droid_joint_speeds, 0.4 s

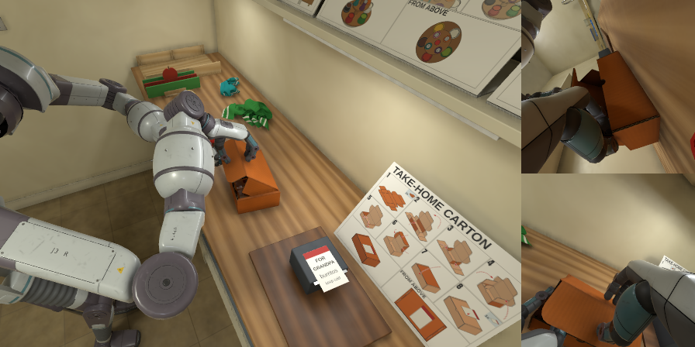R joints 93 27 -69 117 33 -100 74, 695 37 1034, 11 0 -99, 99 -1 11, 47, tips 21 24 153, 30 91 154, 6 91 154. L joints 53 56 -56 125 -34 -32 9, 711 148 960, 98 17 -14, -18 97 -14, 4, tips 25 -41 154, 30 -63 153, 6 -69 154. Torso joints 461. Base. Camera 594 -669 1659, 18 69 -70, 97 -23 2

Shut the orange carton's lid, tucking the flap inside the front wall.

[0.00, 0.00, 0.00, 0.00, 0.00, 0.00, 0.00, 0.63, 0.003, 0.005, -0.001, 0.000, 0.000, 0.000, 0.000, 0.000, 0.000, 0.00, 0.00, 0.00, 0.00, 0.00, 0.00, 0.00, 0.84, -0.009, 0.002, -0.001, 0.000, -0.030, 0.003, -0.001, -0.022, 0.002, 0.000, 0.000, 0.000, 0.000]
